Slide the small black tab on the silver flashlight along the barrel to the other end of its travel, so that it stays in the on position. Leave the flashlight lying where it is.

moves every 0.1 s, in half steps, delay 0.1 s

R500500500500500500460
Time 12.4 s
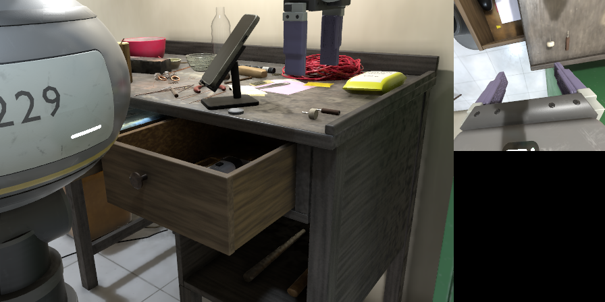C520 R530527410500600500563500578094e496392394

R492502496505490496460
R477506490512472489460
R457510483517446480500
R438514481521422471500
R426518488519402466460
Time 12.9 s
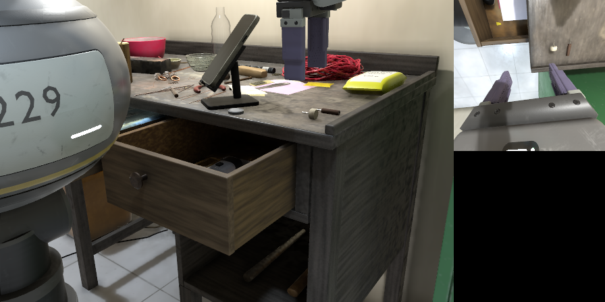C520 R526528408506600506549492587065e497391391

R418520497515390461460
R416522508508384461465
R415522517500380460500
R419524526493378460500
R421526532485376461500e443540633
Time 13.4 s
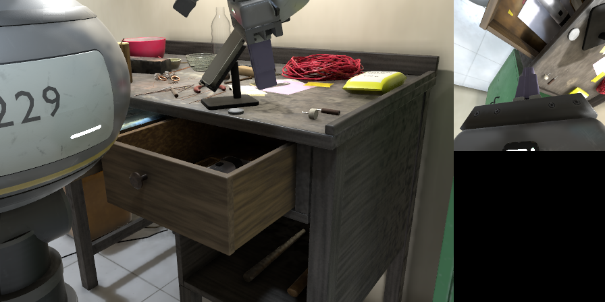C520 R511533409520595523473483595000e497392391

R423530538481376459500
R425532544479378456500
R429534549480378450500
R431538552480380447500
R435544557479382443500e353604644
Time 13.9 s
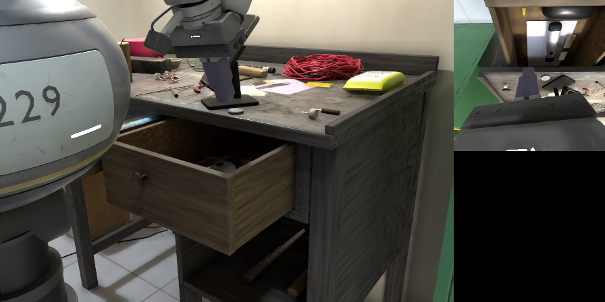C520 R496539417525592530410510542000e483402418

R439550559480386440500e332622632
R447556560482390436500e320636616
R457564560483396435500e313648594
R471564555484408436500
R483562548487422442500
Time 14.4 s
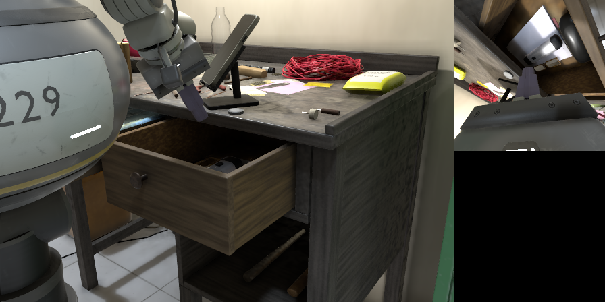C520 R485550428534584541418548469000e453425443

R492552536489440453500
R499540526493458465500
R501526514496474478500
hold
hold
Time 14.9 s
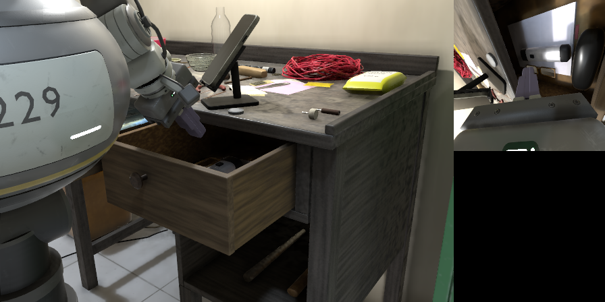C520 R484558434540577550450564441000e431446448

hold
hold
R511518512502500496500
R522538526507500492500
R536562541513500488500
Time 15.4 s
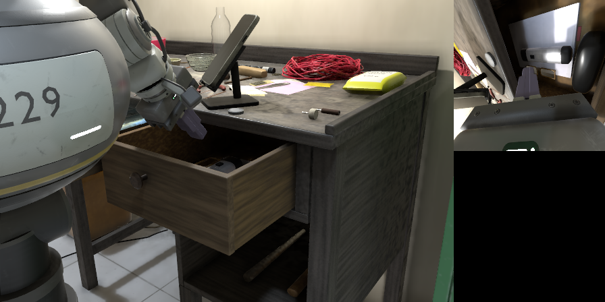C520 R485560435541576550452565441000e430448448

R542574549518502487500e507594492
R539570545519502486500
R531556537516500488500
R521542527511500492500
R513532518508500494500
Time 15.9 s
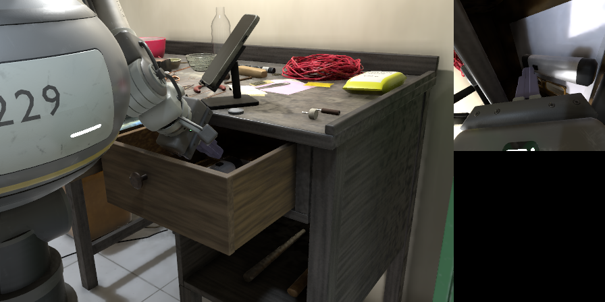C520 R492572444547567558458575448000e431464447

R507528510
R504524505
R504516505503500498500
R506514508503500498500
R508512511505500496500
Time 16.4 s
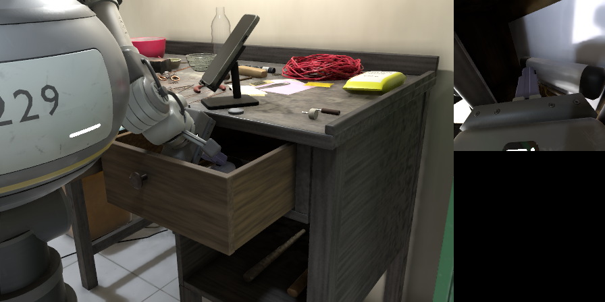C520 R493576445549563560460578451000e432470446

R508512511505500496500
hold
hold
hold
hold
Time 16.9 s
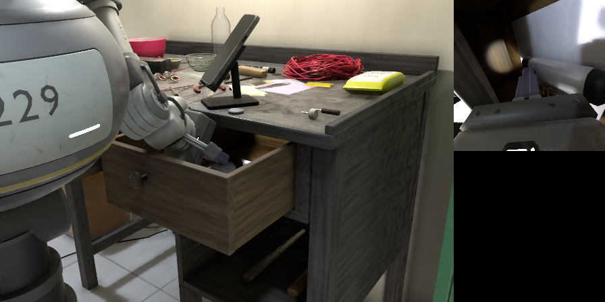C520 R494576447551559562462581454000e431472445

hold
R502498503
R501486502
R490474490492500506500
R479462476486500511500
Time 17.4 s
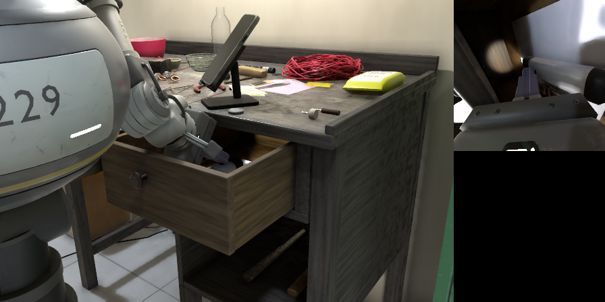C520 R494576447551560562462580454000e432471445

R465442457481500514500
R456426445476500518540e485398514
R451410439473500523540e488376511
R449402439468500527540
R450396440466500528540
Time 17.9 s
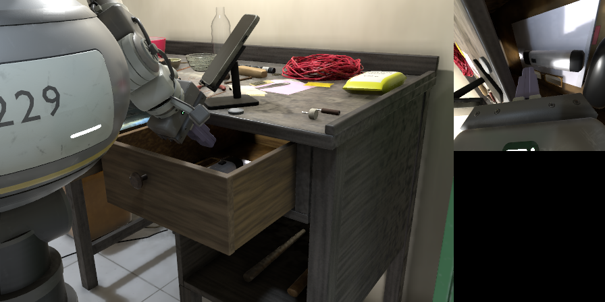C520 R487563438543573553454568443004e430456448

R455394444466500528540
R460398450469500526540
R469406459473500523539
R476422468477500520500
R484442479482500513500
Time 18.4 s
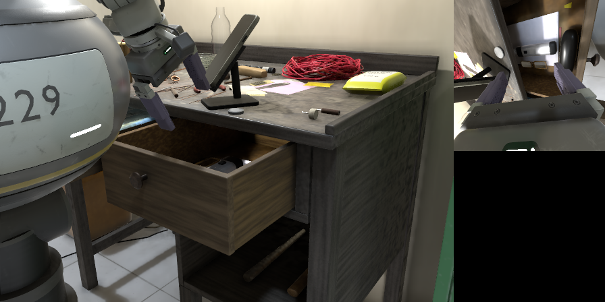C520 R480545429530588537445548432094e433423445

R490464487489500508500e505436474
hold
hold
hold
hold
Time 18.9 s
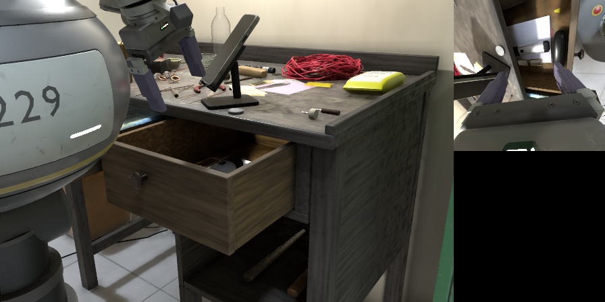C520 R478538426525592530442539429094e434410440

hold
hold
hold
hold
hold
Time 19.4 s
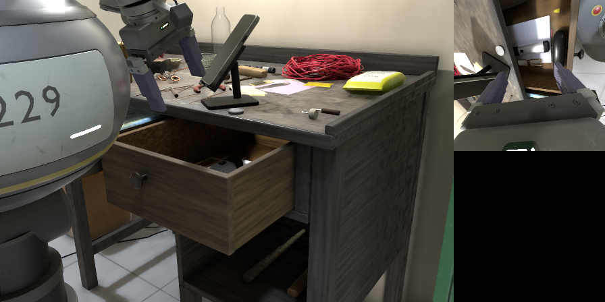C520 R478537426525592530442539429094e434410439

hold
hold
hold
hold
hold
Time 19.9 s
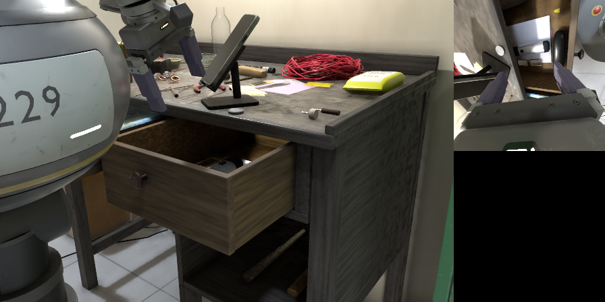C520 R478537426525592530442539429094e434410439

done
